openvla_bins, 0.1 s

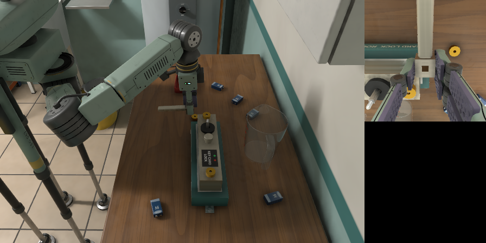R 26 -50 906, 8 72 68, 2 -69 73, 25. Base. Camera 702, -2 -73 -68

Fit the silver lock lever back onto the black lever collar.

136 127 111 127 126 129 34 128 128 128
